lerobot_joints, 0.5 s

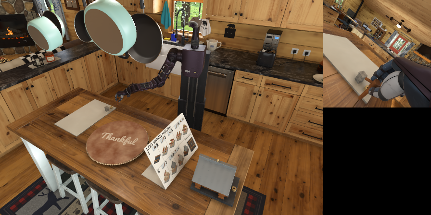R joints -11 22 39 95 -21 -63 65, 275 -594 1047, 13 -35 -93, 1 -93 36, 10, tips 12 28 105, 20 51 105, 5 51 105, -8 34 51, -18 33 46. Torso joints 915. Base. Camera 1619 236 2043, -78 -25 -58, -29 96 -1
{"j1.pos": -11.0, "j2.pos": 22.5, "j3.pos": 39.1, "j4.pos": 95.1, "j5.pos": -21.3, "j6.pos": -63.0, "j7.pos": 64.6, "grip.pos": 12, "thumb_x.pos": 11.8, "thumb_y.pos": 28.3, "thumb_z.pos": 104.8, "index_x.pos": 20.0, "index_y.pos": 50.8, "index_z.pos": 105.1, "middle_x.pos": 5.3, "middle_y.pos": 51.1, "middle_z.pos": 105.1, "ring_x.pos": -8.2, "ring_y.pos": 33.7, "ring_z.pos": 50.6, "little_x.pos": -17.8, "little_y.pos": 33.1, "little_z.pos": 45.7, "t1.pos": 914.5, "forward.pos": 0.0, "left.pos": 0.0, "turn_left.pos": 0.0}

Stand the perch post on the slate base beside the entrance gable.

{"j1.pos": -18.7, "j2.pos": 16.3, "j3.pos": 33.8, "j4.pos": 108.4, "j5.pos": -21.3, "j6.pos": -58.1, "j7.pos": 61.9, "grip.pos": 0, "thumb_x.pos": 13.5, "thumb_y.pos": 36.7, "thumb_z.pos": 102.0, "index_x.pos": 19.2, "index_y.pos": 46.6, "index_z.pos": 103.9, "middle_x.pos": 5.2, "middle_y.pos": 47.4, "middle_z.pos": 103.6, "ring_x.pos": -8.3, "ring_y.pos": 33.7, "ring_z.pos": 50.7, "little_x.pos": -17.8, "little_y.pos": 33.9, "little_z.pos": 44.9, "t1.pos": 913.6, "forward.pos": 0.0, "left.pos": 0.0, "turn_left.pos": 0.0}
